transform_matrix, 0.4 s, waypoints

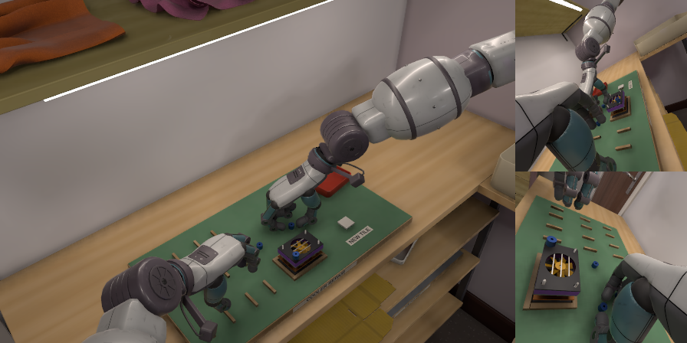R 686 -51 18, 0 0 -100, 50 86 0, 11, tips 24 36 133, 26 80 135, 8 54 93. L 595 172 96, 11 -32 -94, -31 89 -34, 62, tips 21 -17 153, 33 -99 154, 9 -99 154. Base. Camera 135 471 799, 61 -48 -63, -64 -77 -3
right matrix: -0.864 0.503 -0.002 0.686 0.503 0.864 -0.003 -0.051 0.001 -0.003 -1.000 0.018; gripper: 0.011; thumb: 0.024 0.036 0.133; index: 0.026 0.080 0.135; middle: 0.008 0.054 0.093
left matrix: -0.943 -0.312 0.112 0.595 -0.332 0.887 -0.321 0.172 0.001 -0.340 -0.940 0.096; gripper: 0.062; thumb: 0.021 -0.017 0.153; index: 0.033 -0.099 0.154; middle: 0.009 -0.099 0.154
base: 0.000 0.000 0.000

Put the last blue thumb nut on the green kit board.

right matrix: -0.853 0.522 0.002 0.682 0.522 0.853 -0.002 -0.047 -0.002 -0.001 -1.000 0.085; index: 0.025 0.081 0.135; middle: 0.009 0.054 0.092
left thumb: 0.022 -0.017 0.153; index: 0.034 -0.099 0.154
